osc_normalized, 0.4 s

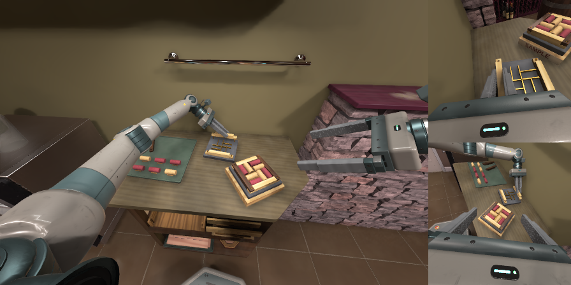R 475 -168 1097, 35 68 -65, 92 -39 8, 128. L 779 109 869, 0 -77 -63, -100 0 0, 17. Base. Camera 138 19 1367, 73 18 -66, 24 -97 0

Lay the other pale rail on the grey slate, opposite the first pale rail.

[0.000, 0.000, 0.000, 0.000, 0.000, 0.000, -1.00, 0.004, -0.006, -0.041, 0.000, 0.000, 0.000, 1.00, 0.000, 0.000, 0.000]
